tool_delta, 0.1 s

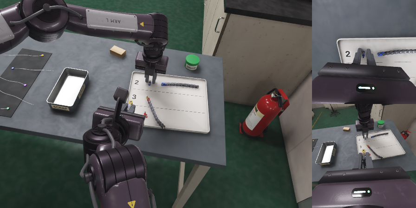R -32 511 366, 17 54 83, 98 0 -20, 9. L 33 670 626, 2 100 9, 98 0 -18, 16. Camera 688, 6 80 60, 100 -8 0

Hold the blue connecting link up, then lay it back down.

R500500500500500500491 L500500500500500500484
